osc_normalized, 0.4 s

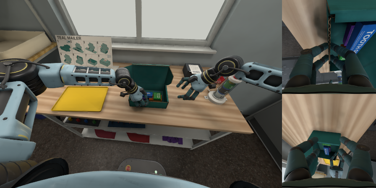R 488 -184 129, 17 43 -89, -98 -1 -19, 52, tips 18 -34 131, 19 34 131, -19 34 131, -19 -34 131. L 446 20 56, 8 -42 -90, 100 1 9, 0, tips 19 6 130, 19 -7 131, -19 -6 131, -19 7 131. Base. Head 6 50. Camera 129 7 521, 63 6 -77, 10 -100 0

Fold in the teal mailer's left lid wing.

[-0.096, 0.158, -0.006, 0.004, 0.077, 0.022, 0.07, 0.000, 0.000, 0.000, 0.000, 0.000, 0.000, 0.000, 0.000, 0.000, 0.000, 0.000, 0.000, 0.008, 0.008, 0.065, 0.001, 0.002, 0.027, 0.58, 0.000, 0.158, 0.019, 0.000, -0.176, 0.027, 0.000, -0.185, 0.032, 0.000, 0.174, 0.030, 0.000, 0.000, 0.000, 0.000, 0.000]
